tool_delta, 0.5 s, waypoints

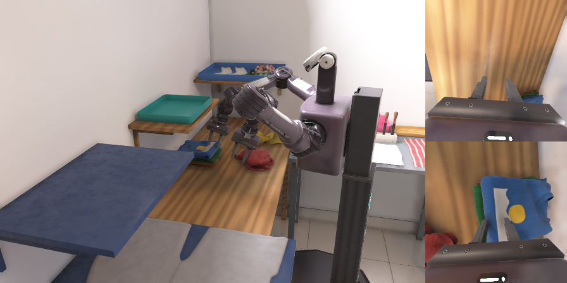R -21 757 1758, -33 94 -11, -90 -27 33, 36. L 91 674 1419, -33 94 10, -90 -35 27, 40. Base. Camera 1624, -1 39 92, 100 3 0

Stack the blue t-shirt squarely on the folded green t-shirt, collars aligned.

R501489504 L500500500
